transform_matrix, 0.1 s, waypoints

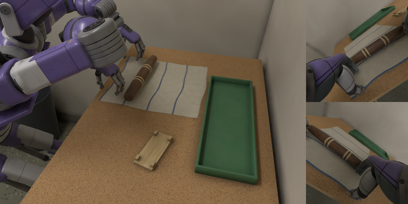R 367 8 35, 0 0 -100, 92 -39 0, 55, tips 15 12 124, 21 82 125, 4 82 126, -12 82 122. L 458 230 35, 0 0 -100, -92 40 0, 45, tips 15 -17 124, 21 -76 125, 4 -77 125, -12 -77 122. Camera 421 -808 604, 10 78 -62, 99 -13 0
right matrix: 0.393 0.920 0.000 0.367 0.920 -0.393 0.001 0.008 0.000 0.000 -1.000 0.035; gripper: 0.055; thumb: 0.015 0.012 0.124; index: 0.021 0.082 0.125; middle: 0.004 0.082 0.126; ring: -0.012 0.082 0.122
left matrix: -0.396 -0.918 -0.005 0.458 -0.918 0.396 -0.001 0.230 0.002 0.004 -1.000 0.035; gripper: 0.045; thumb: 0.015 -0.017 0.124; index: 0.021 -0.076 0.125; middle: 0.004 -0.077 0.125; ring: -0.012 -0.077 0.122

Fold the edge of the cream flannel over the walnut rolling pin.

right matrix: 0.384 0.923 0.003 0.365 0.923 -0.384 0.000 0.009 0.002 0.003 -1.000 0.028; gripper: 0.048; thumb: 0.015 0.016 0.124; index: 0.021 0.078 0.125; middle: 0.004 0.078 0.126; ring: -0.013 0.078 0.122
left matrix: -0.389 -0.921 0.004 0.458 -0.921 0.389 -0.003 0.231 0.001 -0.004 -1.000 0.028; index: 0.021 -0.077 0.125; ring: -0.012 -0.078 0.122
